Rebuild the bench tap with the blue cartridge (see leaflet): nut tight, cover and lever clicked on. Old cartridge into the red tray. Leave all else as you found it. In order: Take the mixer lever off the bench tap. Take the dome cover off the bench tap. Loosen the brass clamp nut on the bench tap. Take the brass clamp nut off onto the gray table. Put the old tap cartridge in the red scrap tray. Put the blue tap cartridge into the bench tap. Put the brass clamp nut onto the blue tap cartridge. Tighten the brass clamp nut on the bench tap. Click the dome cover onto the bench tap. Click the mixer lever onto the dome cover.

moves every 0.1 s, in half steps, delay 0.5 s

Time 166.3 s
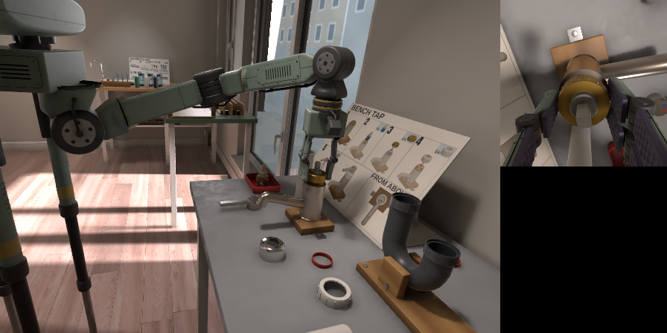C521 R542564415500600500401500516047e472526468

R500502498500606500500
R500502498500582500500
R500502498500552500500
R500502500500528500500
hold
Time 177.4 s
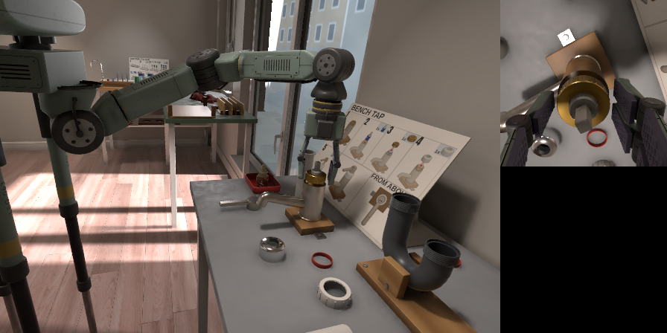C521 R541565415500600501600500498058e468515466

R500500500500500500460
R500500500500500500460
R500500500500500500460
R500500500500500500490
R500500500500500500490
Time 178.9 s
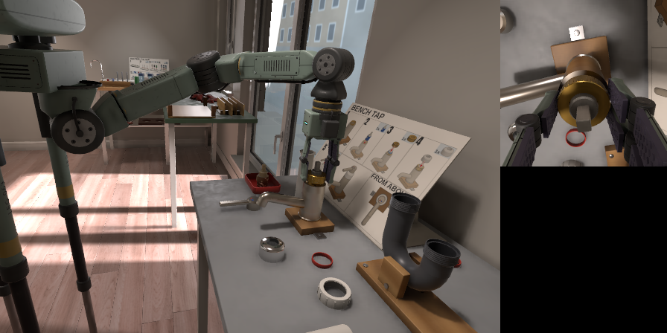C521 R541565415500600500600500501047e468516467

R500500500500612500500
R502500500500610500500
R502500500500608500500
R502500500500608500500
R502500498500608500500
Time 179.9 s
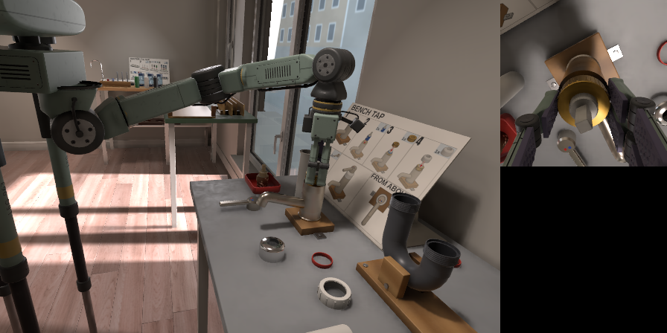C521 R541565415500600500461500408047e471525468

R500500498500612500500
R500500498500612500500
R500500498500610500500
R500500498500608500500
R500500498500608500500e498494500
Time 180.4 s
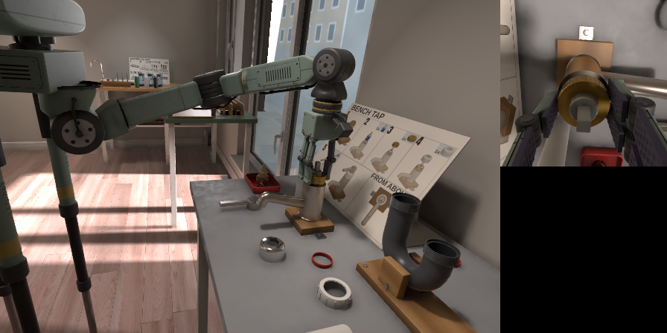C521 R541565415500600500401500485047e472526468

R500500498500610500500e494486503
R498500498500606500500
R498500498500584500500
R498500498500554500500
R498500498500528500500
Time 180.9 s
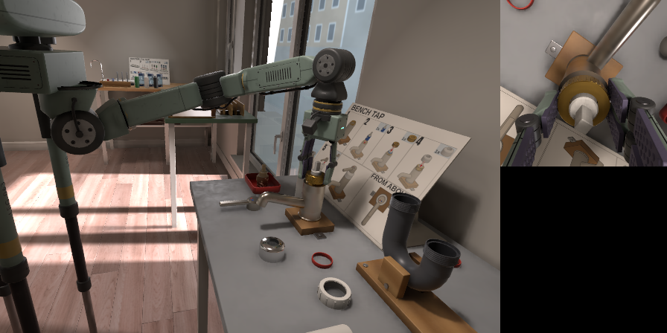C521 R542565415500600500436500577047e472527468

hold
hold
R500500500500500500500
hold
hold
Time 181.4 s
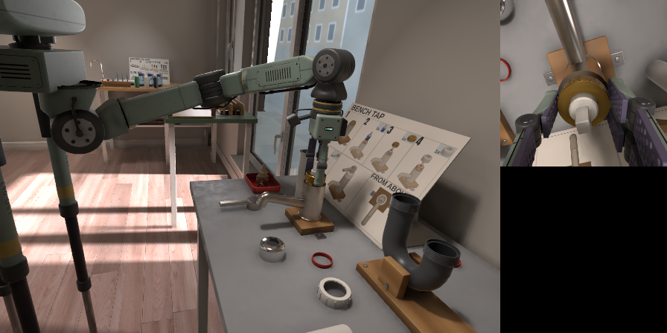C521 R542566415500600500506500600047e472527468

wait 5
R500500500500500500511
hold
hold
hold
hold
R500500500500482500500
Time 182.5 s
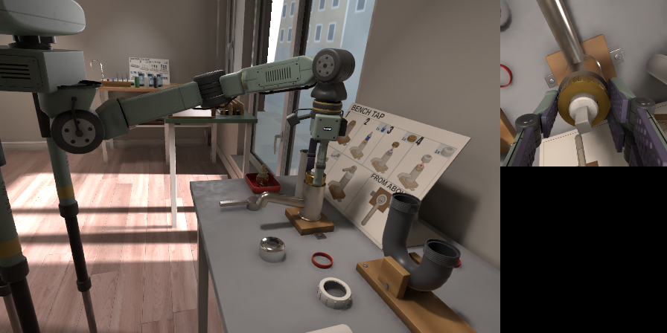C521 R542566415500600500507500600047e472527468

R500500500500456500500
R498500500498428500500
R498500500498406500500
R500500500500394500500
R500500498500392500500
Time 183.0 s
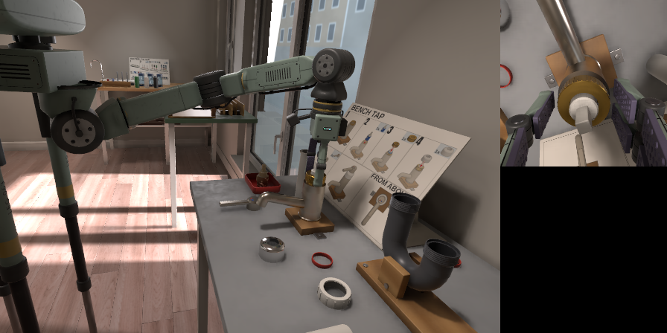C521 R542566415500600500506500600058e472527468

R500500498500392500500
R500500500500390500500
R500500500500392500500
R500500500498390500500
R500498500498390500500
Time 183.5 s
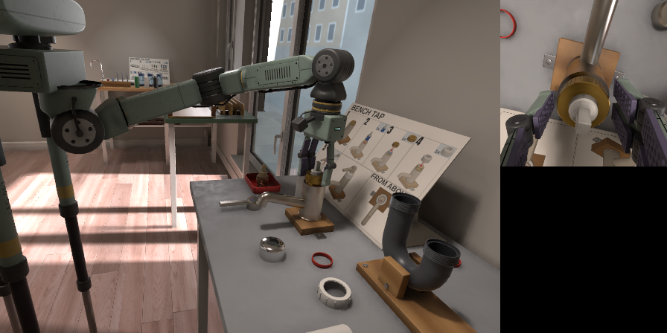C521 R541566415500600500433500574058e471524468

R500500502500392500500
R500500500500390500500
R500500500500390500500
R500498500500390500500
R500500500500392500500
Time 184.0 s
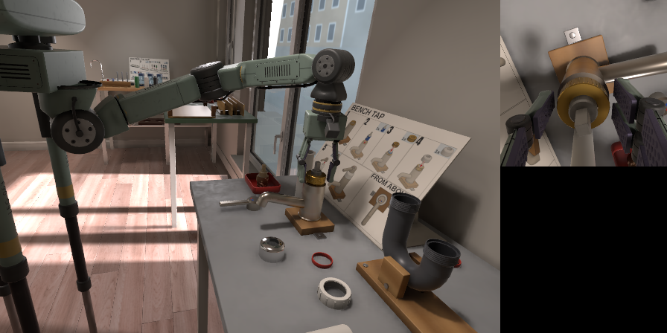C521 R541566415500600500402500481058e470521468

R500500500498390500500
R500500500500390500500e498498500
R500500500500390500500
R500502500500390500500
R500498500500390500500e500504502
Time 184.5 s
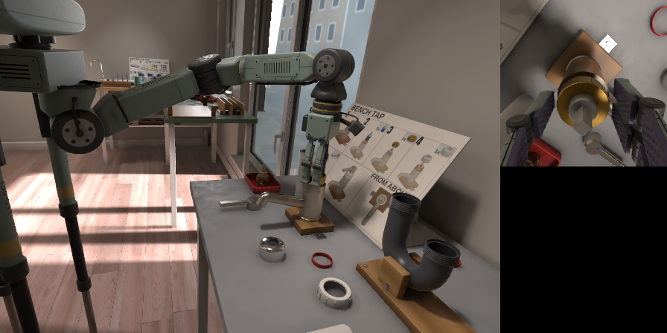C521 R541566415500600500466500406058e468516467

R500498500500390500500
R500502500500390500500e500498500
R500500500500392500500e502506502
R500500500498408500500
R500500500498438500500
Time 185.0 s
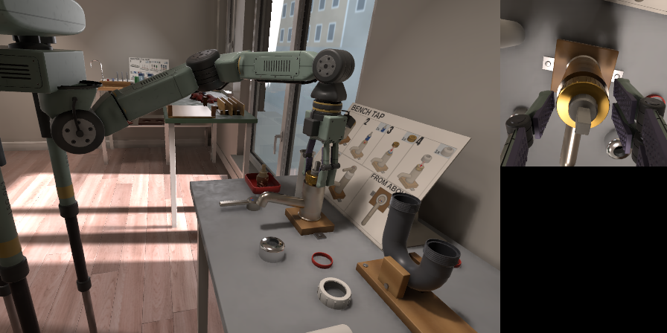C521 R541566415500600500563500423058e468515466

R500498500500464500500
R500500500
R500502500500498500500
R500500500500500500460
R500500500500500500460
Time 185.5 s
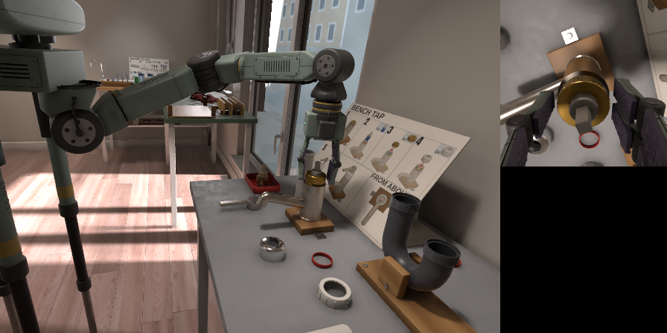C521 R541566415500600500600500510058e468515467

R500500500500500500460
R500500500500500500460
R500500500500500500490
R500500500500500500490
R500500500500500500490
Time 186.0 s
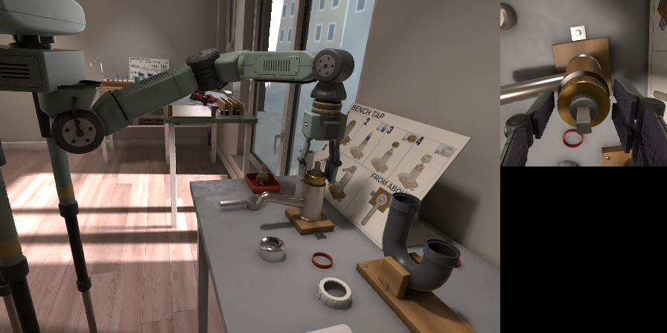C521 R541566415500600500599500516052e468514466

hold
hold
R500500500500516500500
R500500500500544500500e504516503
R500500500500572500500
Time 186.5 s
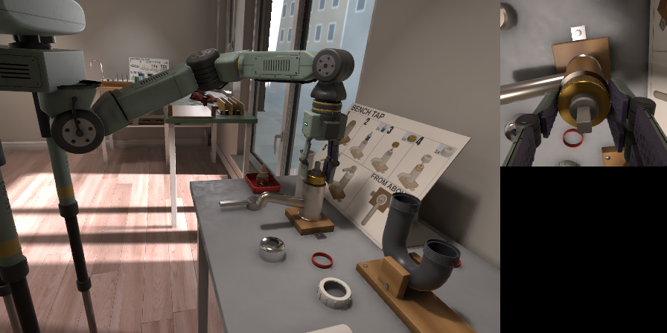C521 R541566415500600500599500516047e468514466

R500500500500592500500
R500500500500604500500
R502500500500606500500
R502500500500608500500
R502500500500610500500
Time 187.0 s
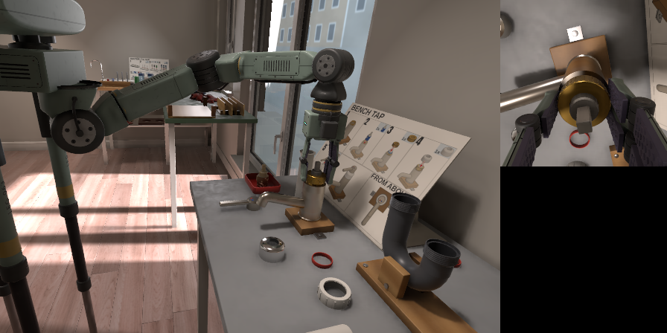C521 R541566415500600500600500494047e468517467

R502500500500606500500
R502500500500606498500
R502500498500610498500
R502500498500610500500
R502500498500610500500
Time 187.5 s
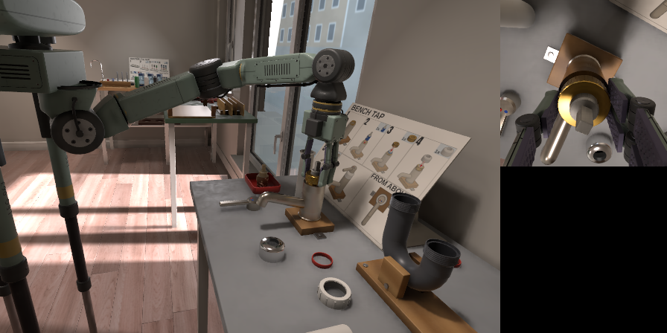C521 R541566415500600500541500409047e470521468

R502500498500606498500
R500500498500606498500
R500500498500608500500
R500500498500606500500
R500500498500608500500e500502500
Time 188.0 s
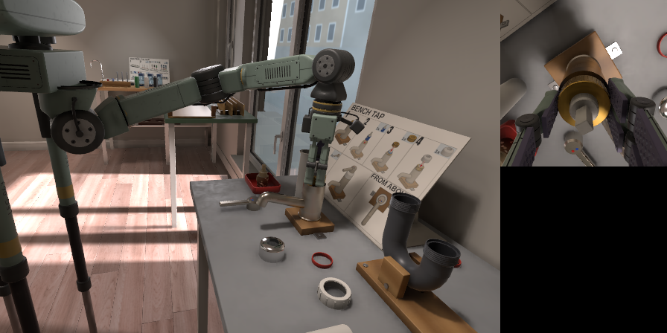C521 R541566415500600500444500417047e471525468

R500500498500606500500e496490500
R500500498500610500500
R500500498500596500500
R498500498500574500500
R498500498500560500500
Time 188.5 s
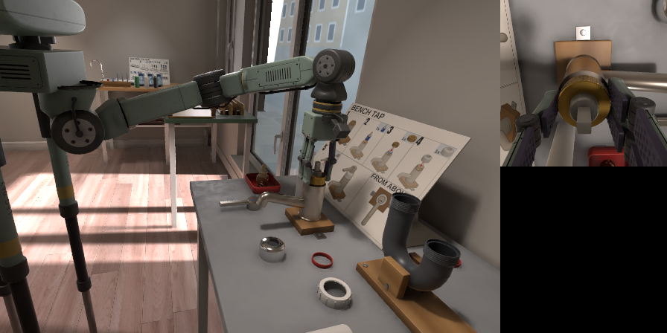C521 R542566415500600500400500492047e472527468

R498500498500556500500
R498500498500556500500
R498500498500556500500
R500500500500558500500e498494500
R502500500500558500500e496482498
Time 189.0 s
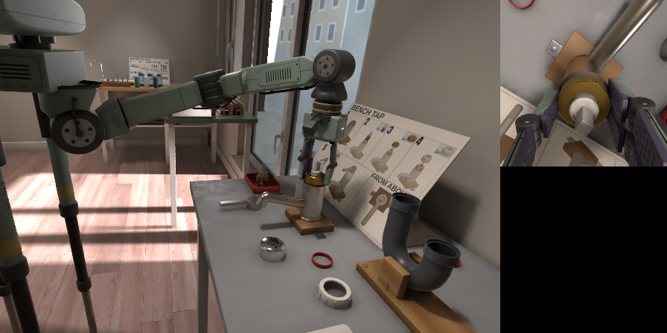C521 R542566415500600500428500570047e472527468

R502500500500560500500
R502500500500562500500
R500500500500544500500
R500500500500520500500
hold
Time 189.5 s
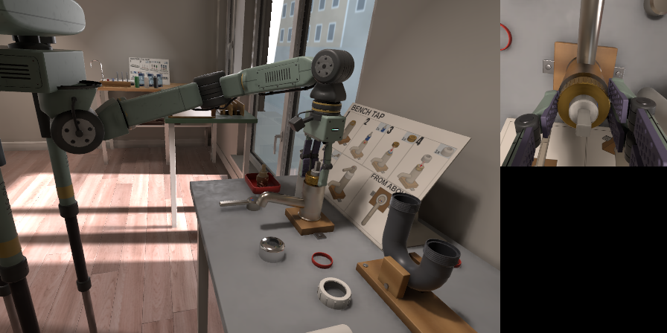C521 R541566415500600500476500597048e471526468

hold
R502500500500502500514
hold
hold
hold
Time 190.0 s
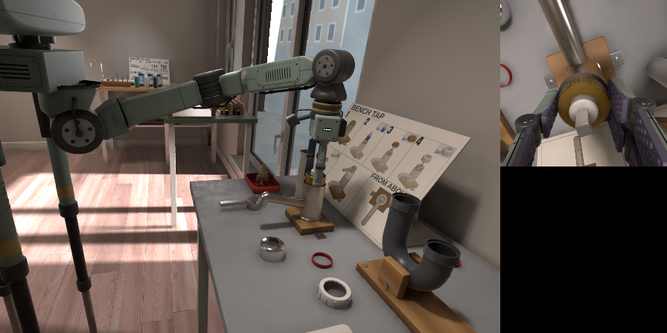C521 R541566415500600500506500600047e472526468

hold
hold
R500496500
R500482500
R500464500
